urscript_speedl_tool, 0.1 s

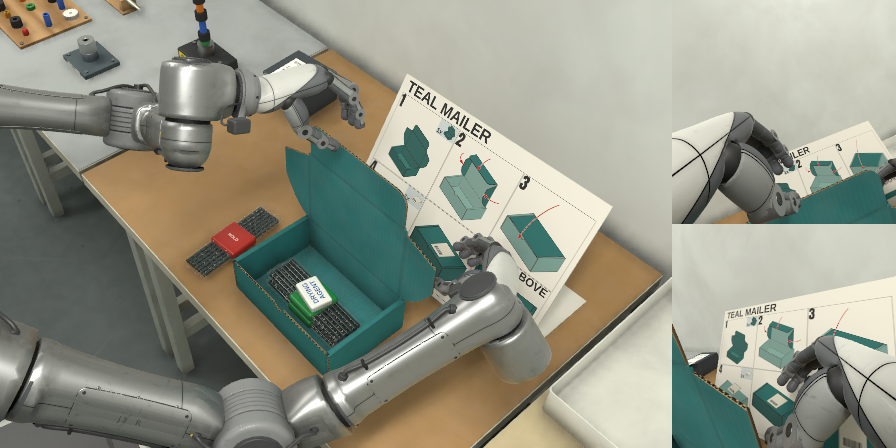R 174 899 735, -51 63 59, 62 -20 76, 51, tips 13 17 134, 24 84 135, 7 84 136, -11 84 131. L 7 710 831, 57 82 0, -67 47 -57, 29, tips 15 -28 134, 25 -73 135, 7 -74 135, -11 -74 132. Base. Camera 1047, 0 74 67, 100 0 0

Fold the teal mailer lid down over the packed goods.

speedl(in_tool([0.000, 0.000, 0.000, 0.00, 0.00, 0.00]), a=5) # right
rq_move(129) # right
set_thumb([0.000, 0.000, 0.000]) # right
set_index([0.000, 0.000, 0.000]) # right
set_middle([0.000, 0.000, 0.000]) # right
set_ring([0.000, 0.000, 0.000]) # right
speedl(in_tool([-0.013, 0.019, 0.039, 0.00, 0.00, 0.00]), a=5) # left
rq_move(183) # left
set_thumb([0.000, 0.000, 0.000]) # left
set_index([0.000, 0.000, 0.000]) # left
set_middle([0.000, 0.010, 0.000]) # left
set_ring([0.000, 0.010, 0.000]) # left
set_base([0.000, 0.000, 0.00])
